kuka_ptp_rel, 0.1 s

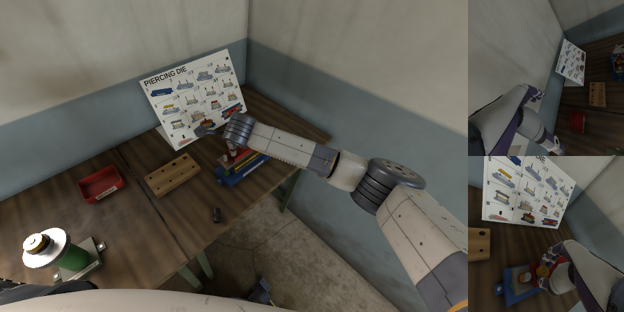R joints 64 8 -79 86 29 -78 70, 584 87 989, 2 3 -100, 99 14 2, 19, tips 14 29 124, 24 64 126, 6 64 125, -9 40 58, -21 40 52. L joints -1 86 58 103 92 -110 11, 358 515 1380, 0 0 -100, -100 0 0, 96, tips 15 12 123, 21 -106 124, 4 -106 125, -13 -107 122, -28 -104 102. Torso joints 812. Base. Head 9 51. Camera 126 12 1518, 63 10 -77, 15 -99 0

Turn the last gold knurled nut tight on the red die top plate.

R: PTP_REL {A1 0.02, A2 -0.06, A3 -0.12, A4 0.06, A5 -0.17, A6 -0.31, A7 1.11}
R: GRIP(4.4)
L: PTP_REL {A1 0.00, A2 0.03, A3 0.00, A4 0.05, A5 0.03, A6 0.00, A7 0.07}
